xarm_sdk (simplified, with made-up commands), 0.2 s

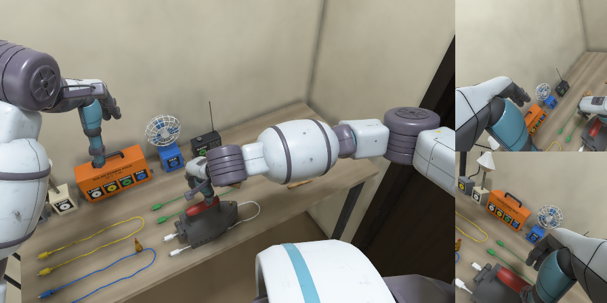R 514 337 191, 0 2 -100, 89 46 1, 42, tips 21 27 153, 34 89 155, 10 89 154. L 468 507 496, 0 0 -100, -100 0 0, 119, tips 21 14 152, 30 -130 154, 6 -130 154. Camera -22 262 927, 69 -1 -73, -8 -100 -6
right.set_servo_cartesian([513.7, 336.6, 190.7, 179.5, -1.0, 117.3])
right.set_gripper_position(299)
right.move_thumb(21.3, 27.0, 153.1)
right.move_index(33.9, 89.1, 154.9)
right.move_middle(9.6, 89.4, 154.1)
left.set_servo_cartesian([467.5, 507.5, 495.6, 180.0, 0.0, -90.1])
left.set_gripper_position(850)
left.move_thumb(21.4, 13.5, 151.9)
left.move_index(29.9, -129.6, 153.6)
left.move_middle(5.7, -130.1, 154.5)

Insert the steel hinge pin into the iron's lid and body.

right.set_servo_cartesian([557.9, 308.3, 201.7, 179.8, -0.6, 127.8])
right.set_gripper_position(301)
right.move_thumb(21.4, 26.8, 153.1)
right.move_index(33.9, 88.9, 154.9)
right.move_middle(9.6, 89.3, 154.1)
left.set_servo_cartesian([468.0, 506.7, 495.7, 179.9, 0.0, -90.1])
